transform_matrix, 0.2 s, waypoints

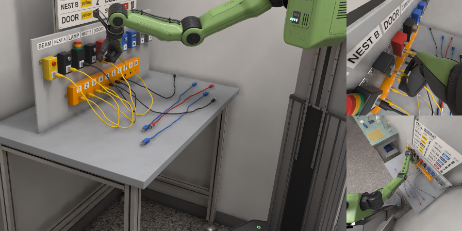R 573 -551 202, 49 -11 -86, -77 -53 -37, 1, tips 20 36 106, 18 59 107, 6 45 62, -10 43 55. Base. Camera 1257 867 676, -54 -74 -40, -82 57 6
matrix: 0.412 -0.766 0.494 0.573 -0.843 -0.526 -0.113 -0.551 0.346 -0.370 -0.862 0.202; gripper: 0.001; thumb: 0.020 0.036 0.106; index: 0.018 0.059 0.107; middle: 0.006 0.045 0.062; ring: -0.010 0.043 0.055
base: 0.000 0.000 0.000

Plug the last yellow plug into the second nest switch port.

matrix: 0.411 -0.764 0.497 0.576 -0.843 -0.526 -0.111 -0.555 0.347 -0.373 -0.861 0.202; gripper: 0.000; thumb: 0.021 0.044 0.102; index: 0.019 0.052 0.103; ring: -0.010 0.042 0.056
